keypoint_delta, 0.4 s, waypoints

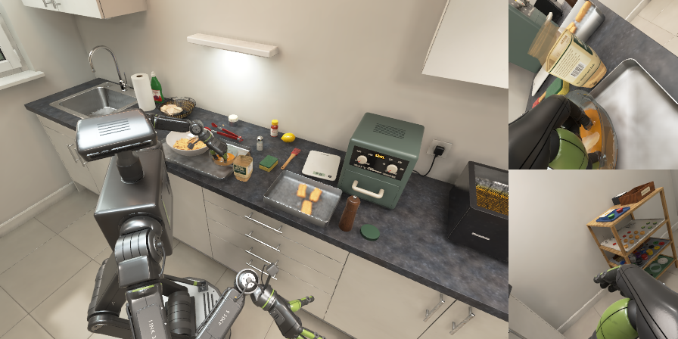R 180 801 324, 89 43 15, 17 0 -99, 96, tips 15 -12 123, 21 106 124, 4 106 126, -13 107 121, -27 101 104. L -168 885 1151, 10 98 19, -92 1 40, 10, tips 15 -29 124, 16 -65 125, 6 -44 65, -9 -40 58, -21 -40 52. Base. Camera 911, 0 63 77, 100 -1 0

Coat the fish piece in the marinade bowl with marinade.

R500500500500499500500499500t500499500i500500500m500500500r500499500l499503498 L501458504511501496492501505t500498500i500502500m500499502r499498502l500500501 B500500500
